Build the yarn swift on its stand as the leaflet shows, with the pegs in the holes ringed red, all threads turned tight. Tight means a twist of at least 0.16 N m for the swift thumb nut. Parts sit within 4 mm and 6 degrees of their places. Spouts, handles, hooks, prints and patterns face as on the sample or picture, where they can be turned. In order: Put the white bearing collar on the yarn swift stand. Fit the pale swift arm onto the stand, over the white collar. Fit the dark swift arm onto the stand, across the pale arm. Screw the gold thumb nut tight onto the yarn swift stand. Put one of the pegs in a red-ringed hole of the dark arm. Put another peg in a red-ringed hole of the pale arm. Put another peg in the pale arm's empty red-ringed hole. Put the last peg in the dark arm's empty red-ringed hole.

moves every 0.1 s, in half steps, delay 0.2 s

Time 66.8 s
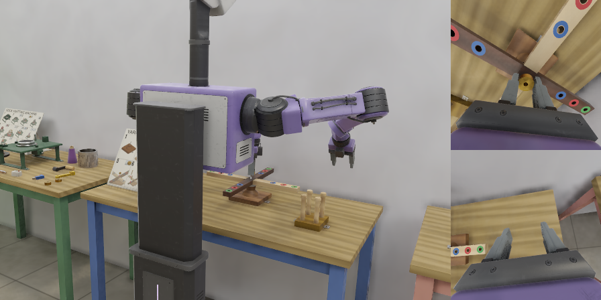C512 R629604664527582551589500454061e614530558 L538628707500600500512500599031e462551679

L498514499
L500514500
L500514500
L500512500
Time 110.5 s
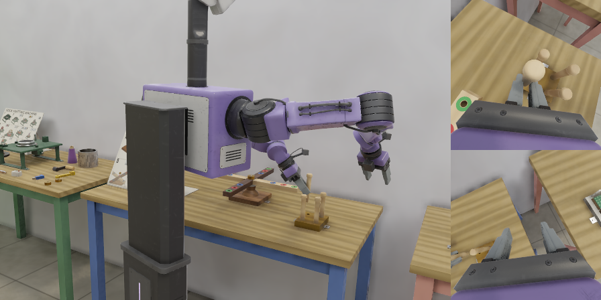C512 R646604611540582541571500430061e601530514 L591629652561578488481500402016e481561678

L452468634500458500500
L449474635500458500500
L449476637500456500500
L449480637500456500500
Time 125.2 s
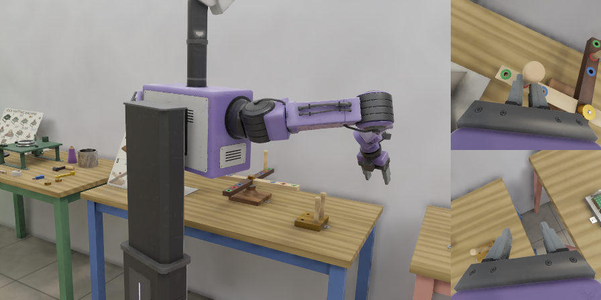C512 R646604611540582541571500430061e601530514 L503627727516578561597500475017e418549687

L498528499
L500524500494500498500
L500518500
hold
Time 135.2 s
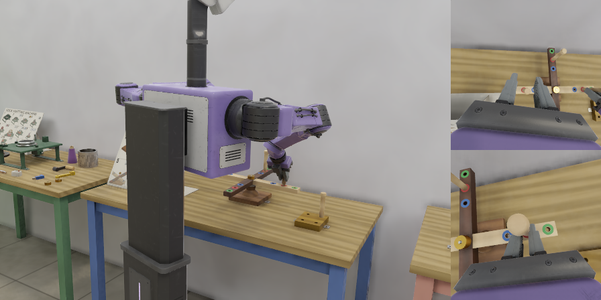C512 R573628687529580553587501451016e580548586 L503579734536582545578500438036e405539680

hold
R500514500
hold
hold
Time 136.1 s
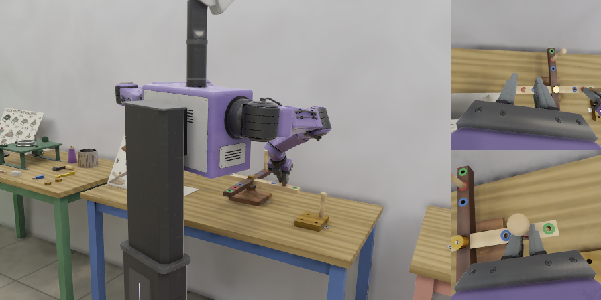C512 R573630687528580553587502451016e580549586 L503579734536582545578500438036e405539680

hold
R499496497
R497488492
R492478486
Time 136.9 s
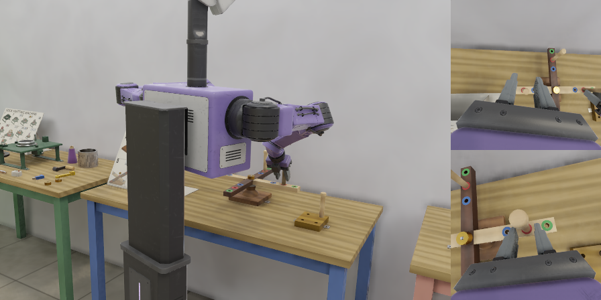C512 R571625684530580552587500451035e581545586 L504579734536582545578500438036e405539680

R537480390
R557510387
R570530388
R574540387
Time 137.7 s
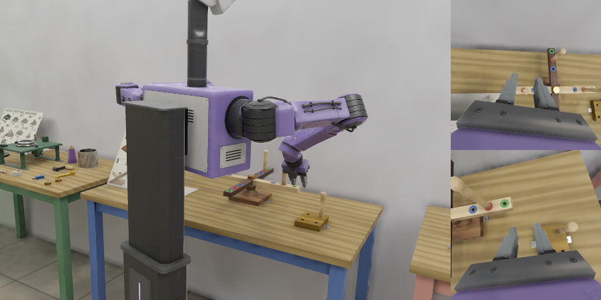C512 R585623651529580552587500451035e599536559 L504579734536582545578500438036e405539680

R566548414
R559554442
R545560479
R535560509
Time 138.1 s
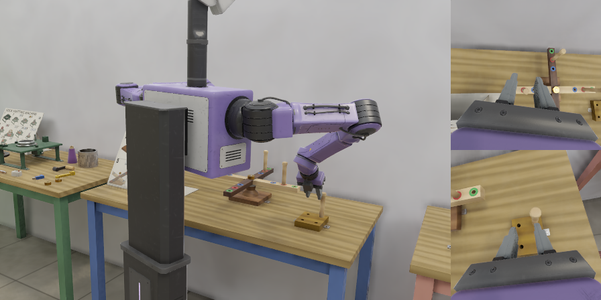C512 R596630635529580552587500451035e604539542 L504579734536582545578500438036e405539680

R525560529
R521554534
R515546532
R514536525
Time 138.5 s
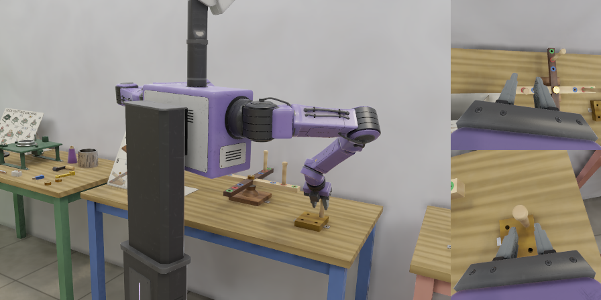C512 R602640636529580552587500451035e604544542 L503579734536582545578500438036e405539680

R509526516
R506516511
R502508505
hold
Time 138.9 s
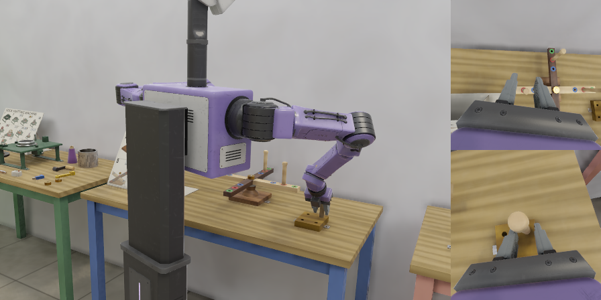C512 R605646639529580552587500451035e602549547 L504579734536582545578500438036e405539680

hold
R500500500
R500500500500500500465
hold
hold
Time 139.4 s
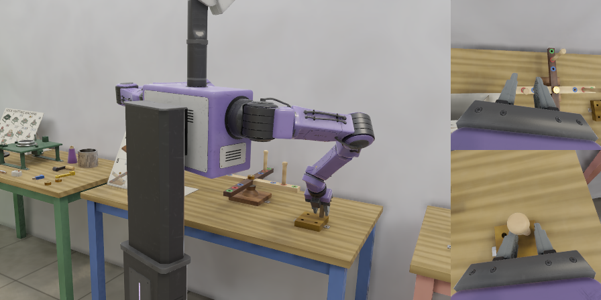C512 R605647640529580552587500451035e602549548 L504579734536582545578500438036e405539680

hold
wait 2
R500488500
R498472499
R493444502500498500500
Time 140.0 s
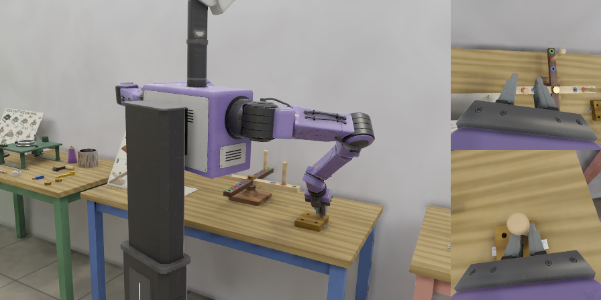C512 R605647640529580552587500451016e602549548 L504579734536582545578500438036e405539680

R480424507500494500500
R447424520500486500500
R412438532500478500500
R384456543500470500500
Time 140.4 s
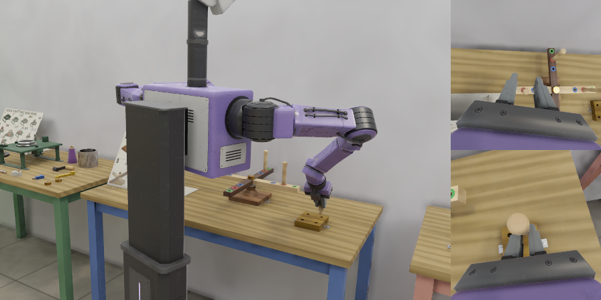C512 R603638641528580553588500453016e603545547 L504579734536582545578500438036e405539680

R371466548500466500500
R369472549500466500500
R367472549500466500500
R367472549500466500500
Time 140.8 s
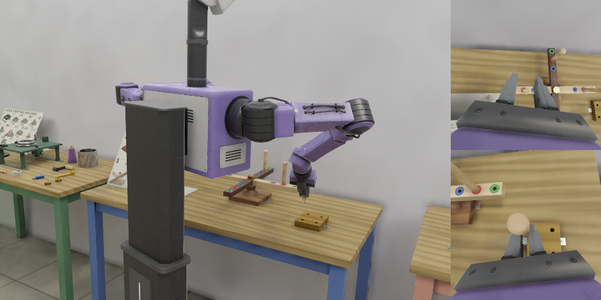C512 R585631648520580556594500467016e602539552 L503579734536582545578500438036e405539680

R365472548500464500500
R366472546500464500500
R366472546499464502500
R366472546499464502500
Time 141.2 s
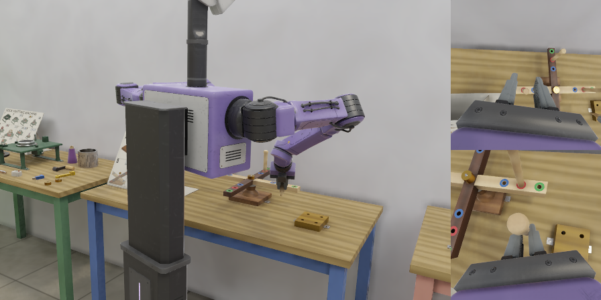C512 R563626656509580559599499486016e598537563 L504579734536582545578500438036e405539680

R366472546501466503500
R368472547502466501500
R370472546502466501500
R381474541500468500500
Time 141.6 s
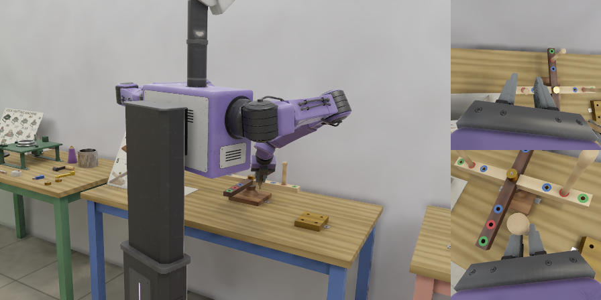C512 R542622664497581559600500506016e591535574 L504579734536582545578500438036e405539680

R396480534500472500500
R424498524500480500500
R451516515502488501500
R476528506
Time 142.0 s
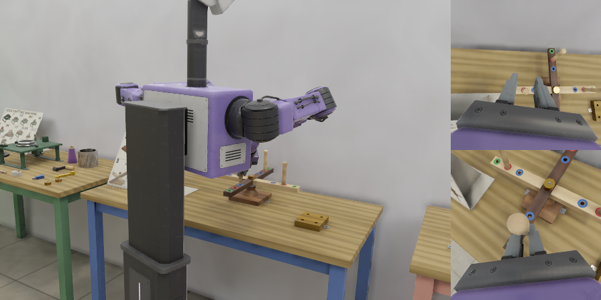C512 R523618670487581558597500523016e582533584 L503579734536582545578500438036e405539680

R490526503
R500520500
R500512500
hold
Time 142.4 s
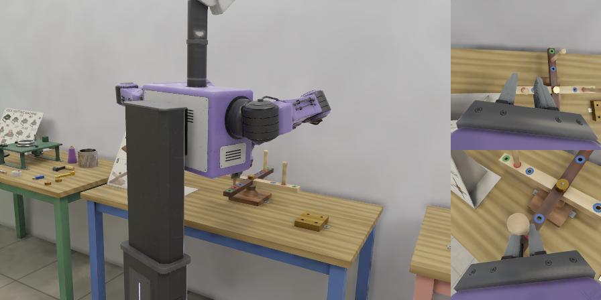C512 R518622672484580558596500527016e578536588 L504579734536582545578500438036e405539680

R500504500
hold
hold
hold
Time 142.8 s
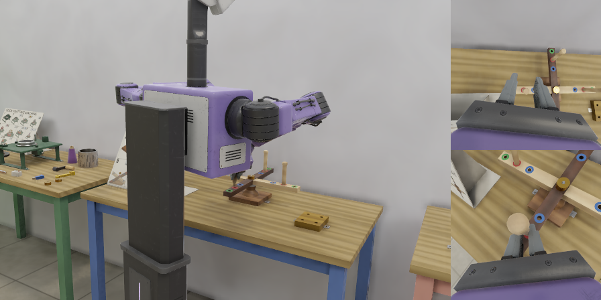C512 R518623672484580558596500527016e578538588 L503579734536582545578500438036e405539680

R503500497
R504500495
R504502495
R503506497
R503510499
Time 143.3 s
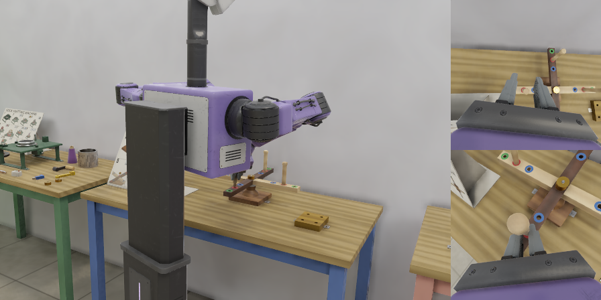C512 R519623671484580558596500527016e578538588 L503579734536582545578500438036e405539680

R501512498
R500514500
R500512500
R500512500
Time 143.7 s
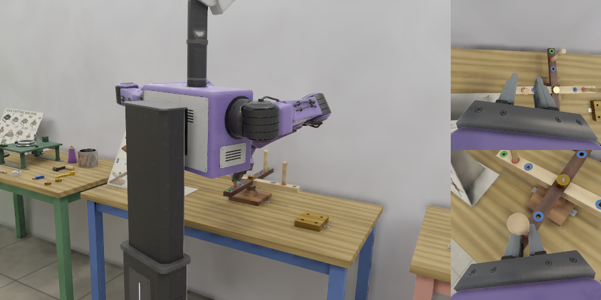C512 R519625671484580558596500527016e579539588 L503579734536582545578500438036e405539680

R501510498
hold
hold
hold
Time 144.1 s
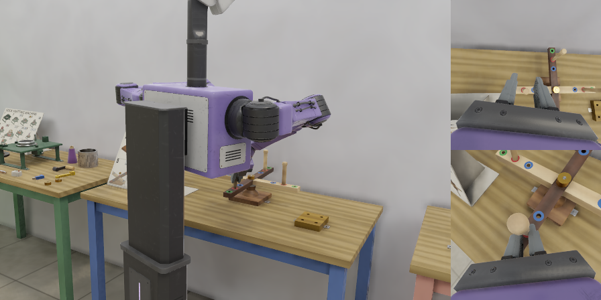C512 R519626671484580558596500527016e578540588 L503579734536582545578500438036e405539680

R500512500
R500518500
R501526498501500498500
R501528498
R501528498
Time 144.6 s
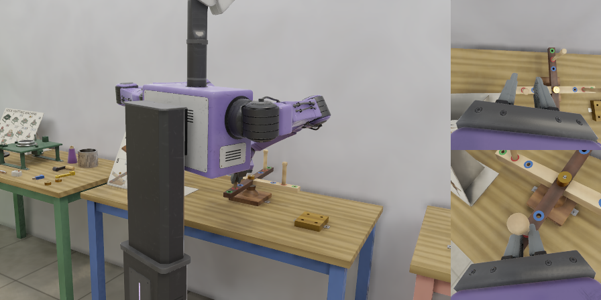C512 R519627671484580558596500527016e578541588 L503579734536582545578500438036e405539680

R501522498499500497500
R501516498
hold
hold
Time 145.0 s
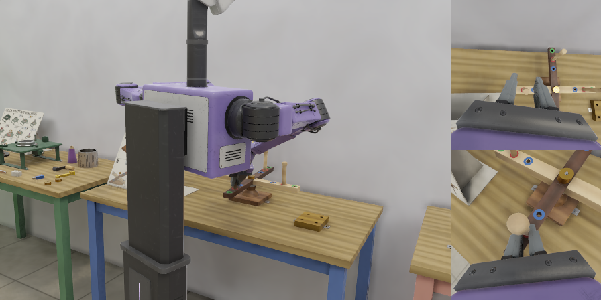C512 R519630671485579559596498527016e578543588 L503579734536582545578500438036e405539680

hold
R499502502496500500500
R497492501495500502500
R495492502495500502500
R495492502497500503519
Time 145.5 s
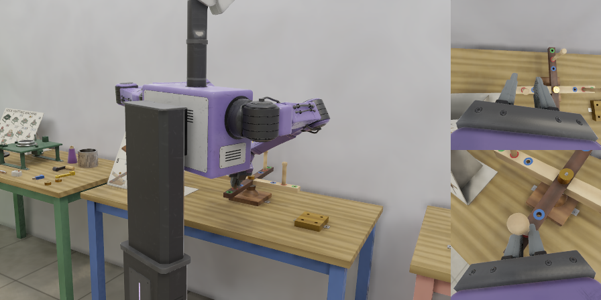C512 R519630671485579559596498527016e578543588 L503579734536582545578500438036e405539680

hold
hold
hold
R503498499
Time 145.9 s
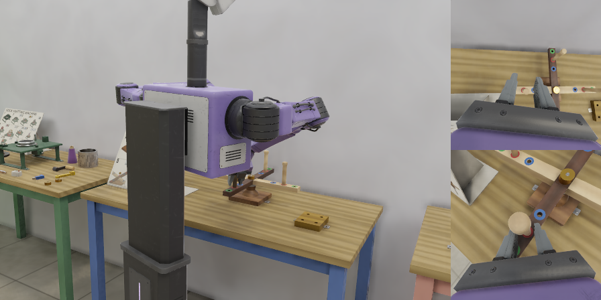C512 R518629672484580557596500527035e578542589 L503579734536582545578500438036e405539680

R504492495
R505482487
R508464473
R512444459500500500508
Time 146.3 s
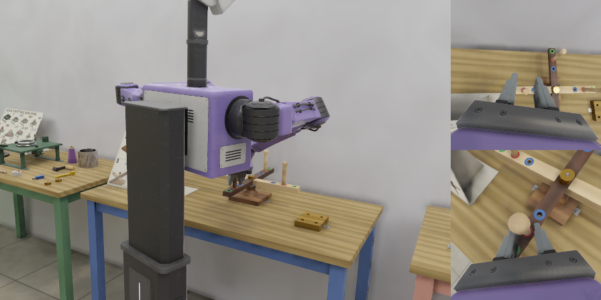C512 R518628671484580557596500527035e578541588 L504579734536582545578500438036e405539680

R514424448
R517408440500500500524
R517398440
R516392444498500499521
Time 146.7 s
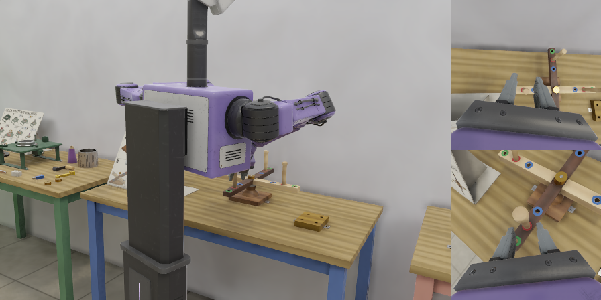C512 R520621666484580558596500527043e582535584 L503579734536582545578500438036e405539680

R513396449
R510406457498500499506
R509428467
R504452478500498500500
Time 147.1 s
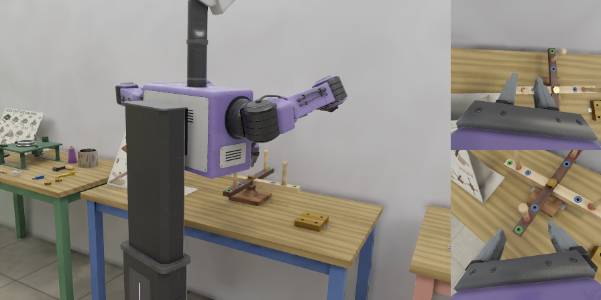C512 R523604657484580558596500527088e587523575 L504579734536582545578500438036e405539680

R503474488
R501490496
hold
R500500500
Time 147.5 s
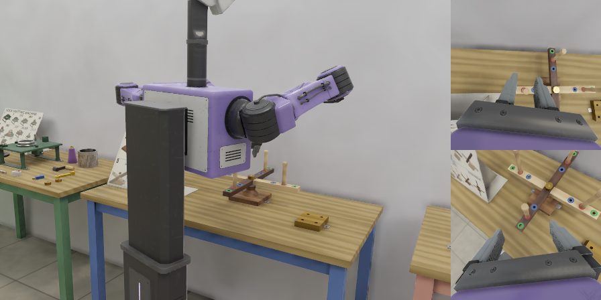C512 R524594652484580557596500527094e589516569 L503579734536582545578500438036e405539680

hold
hold
hold
hold
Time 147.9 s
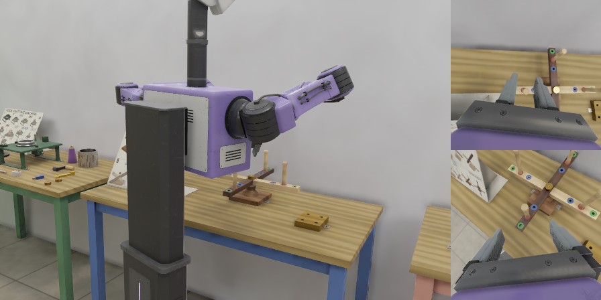C512 R524594652484580557596500527094e589516569 L503579734536582545578500438036e405539680

hold
hold
hold
hold
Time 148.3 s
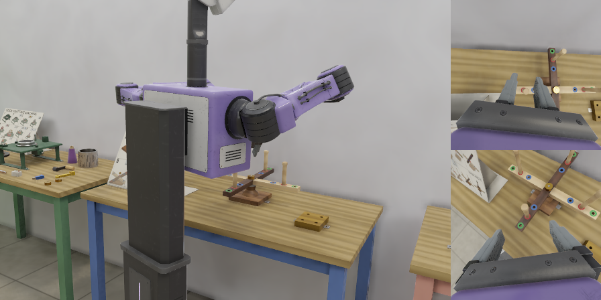C512 R524594652484580557596500527094e589516568 L504579734536582545578500438036e405539680

done
